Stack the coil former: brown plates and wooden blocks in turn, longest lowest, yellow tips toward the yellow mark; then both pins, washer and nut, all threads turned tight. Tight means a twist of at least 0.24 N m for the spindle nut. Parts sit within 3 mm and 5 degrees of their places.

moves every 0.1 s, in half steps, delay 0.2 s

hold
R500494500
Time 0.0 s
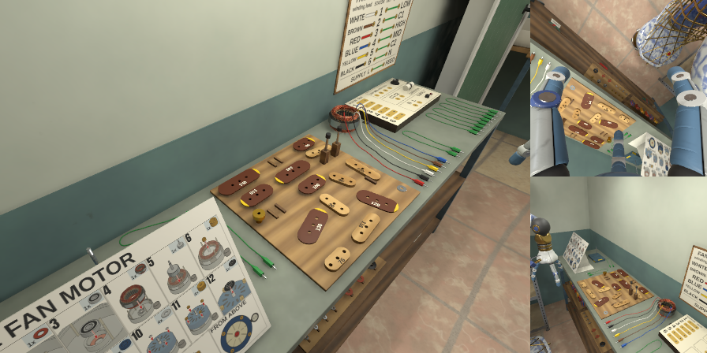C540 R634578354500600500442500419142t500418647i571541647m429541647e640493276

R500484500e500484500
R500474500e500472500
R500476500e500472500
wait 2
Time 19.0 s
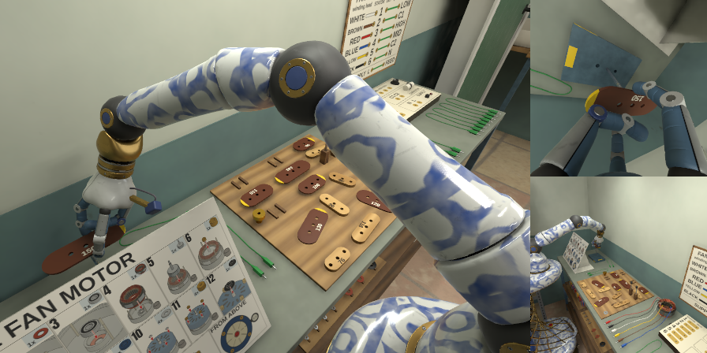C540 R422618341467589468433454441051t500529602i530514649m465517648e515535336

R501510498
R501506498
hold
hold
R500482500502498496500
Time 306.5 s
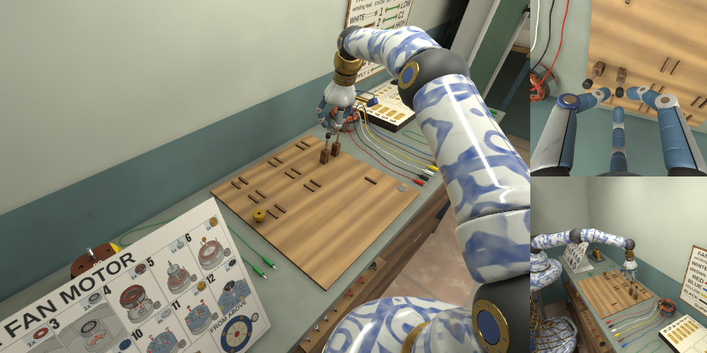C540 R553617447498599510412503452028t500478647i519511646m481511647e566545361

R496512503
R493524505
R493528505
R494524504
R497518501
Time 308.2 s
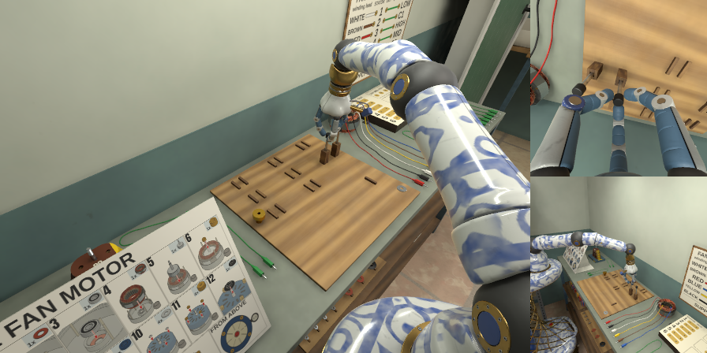C540 R551625448498599510412503452015t500485647i514508647m487508647e565550362

Rt500505497i493496496m508496495
Rt500511494i486492492m515492491
Rm515492491
Rm514492492
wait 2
R500480500i487493492
R500458500
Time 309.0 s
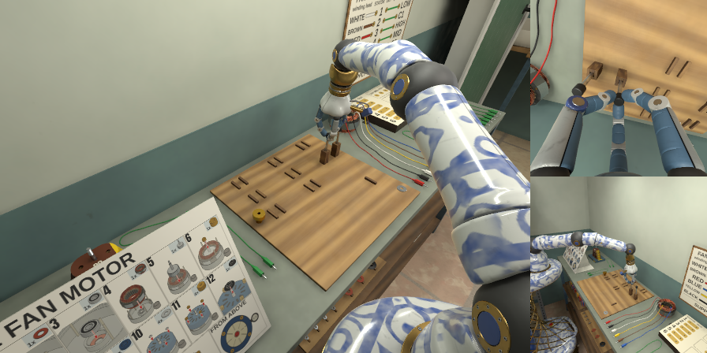C540 R551625448498599510412503452010t500487646i512507647m489506646e565550362

R501436498
R499422497
R489408490t500512494i486492491m515492491
R474402480t500513493i484491490m517491490
R448422460t500515492i482490488m519490488
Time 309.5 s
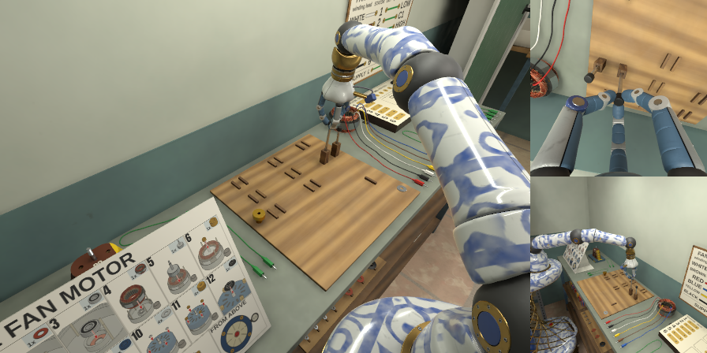C540 R551610448498599510412503452010t500487646i512507646m489506646e564543360

R427450441t500514492
R415474430
R409492427e481430454
R409500427e478446460
R409500427e473456461
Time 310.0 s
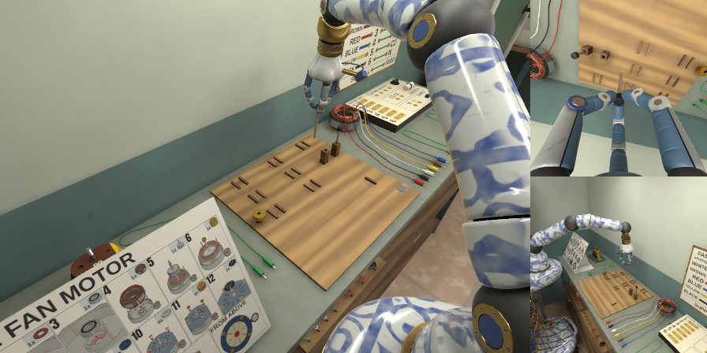C540 R534595434498599511412504452009t500488646i512507646m489506646e559521349

R409500427
R409500427
R409498427t500511494i485491490m516491490
R411498428t500513493i483490489m518490489
R411500428t500511494i485491490m516491490
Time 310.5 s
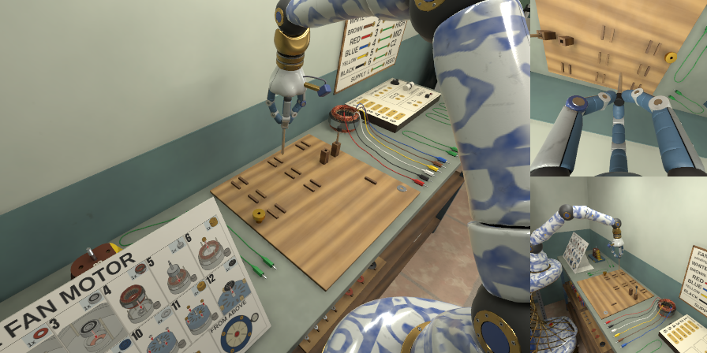C540 R507595411498599511412504452010t500488646i512507646m489506646e550511339

R409500427t500509496i488492493m513492493
R409500427
R412500426
R411498428t500510495
R409498427
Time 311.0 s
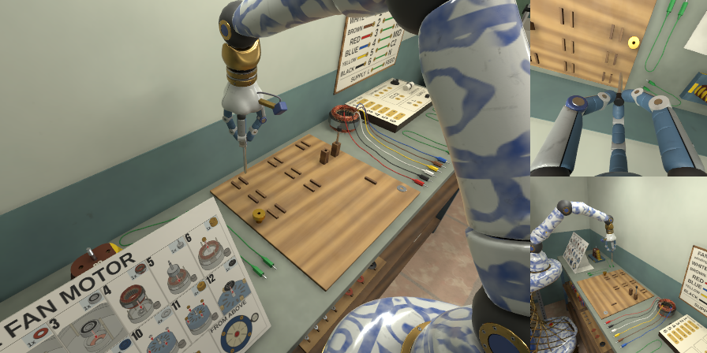C540 R485595393498599511412504452010t500487646i512506646m489506647e539508331

R409500427
R411500428
R411500428
R411500428
R411500428
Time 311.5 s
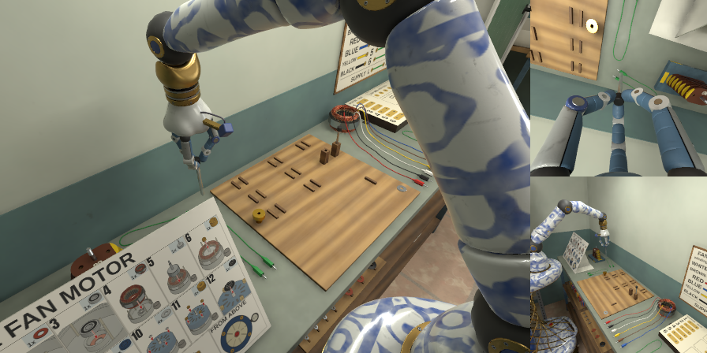C540 R460595373498599511412504452010t500487646i512506646m489506647e526510325

R411500428
R409500427
R411502428
R420504437
R433504446
